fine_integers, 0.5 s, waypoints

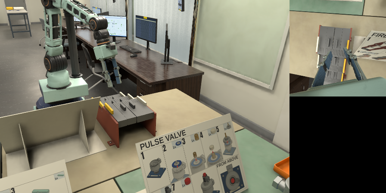R 470 200 1136, 27 13 -95, 38 -92 -2, 48. Base. Camera 1488 -197 1557, -79 44 -42, 48 87 2
46973,19984,113575,-29729,-5875,-4476,4776,0,0,0

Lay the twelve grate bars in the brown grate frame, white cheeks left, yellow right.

46507,19862,115065,-29575,-6369,-5215,4776,0,10,0
